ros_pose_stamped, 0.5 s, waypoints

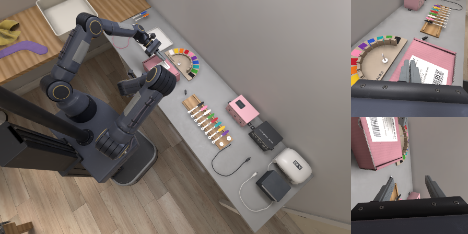R 487 -58 198, 88 -18 -44, 43 -9 90, 70. L 646 60 126, 13 -81 -57, -99 -16 0, 2. Base. Camera 129 -495 1063, 26 22 -94, 66 -75 0
right_pose: {position: {x: 0.4866, y: -0.0577, z: 0.1982}, orientation: {x: 0.658, y: 0.534, z: 0.335, w: 0.412}}
right_gripper: {position: 0.0701}
left_pose: {position: {x: 0.6460, y: 0.0603, z: 0.1256}, orientation: {x: 0.674, y: -0.574, z: 0.354, w: 0.301}}
left_gripper: {position: 0.0018}
base: {forward: 0.0000, left: 0.0000, turn_left: 0.000}

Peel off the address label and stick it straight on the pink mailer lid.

right_pose: {position: {x: 0.4861, y: -0.0576, z: 0.1979}, orientation: {x: 0.658, y: 0.535, z: 0.334, w: 0.412}}
left_pose: {position: {x: 0.6187, y: 0.1486, z: 0.1727}, orientation: {x: 0.715, y: -0.519, z: 0.378, w: 0.277}}
left_gripper: {position: 0.0699}
base: {forward: 0.0000, left: -0.0001, turn_left: 0.000}
